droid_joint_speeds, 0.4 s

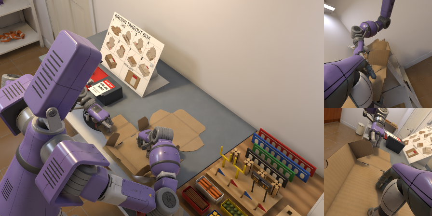R joints 67 34 -59 102 76 -65 -27, 431 -12 18, -7 5 -100, 18 98 3, 52, tips 15 13 124, 21 80 125, 4 80 125, -12 81 122. L joints 31 70 -37 108 128 -45 -86, 360 190 8, 8 -40 -91, -18 89 -41, 26, tips 16 -18 107, 16 -75 108, 6 -44 74, -10 -41 66. Torso joints 470. Base. Camera -172 -847 1272, 46 55 -69, 77 -63 1

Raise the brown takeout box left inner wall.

[0.00, 0.00, 0.00, 0.00, 0.00, 0.00, 0.00, 0.50, 0.000, 0.000, 0.000, 0.000, 0.000, 0.000, 0.000, 0.000, 0.000, 0.000, 0.000, 0.000, 0.32, 0.16, -0.07, 0.32, -0.07, 0.06, 0.47, 0.73, 0.000, 0.001, -0.002, 0.000, 0.000, 0.000, 0.000, 0.000, 0.000, 0.000, 0.000, 0.000, 0.000, 0.000, 0.000, 0.000]
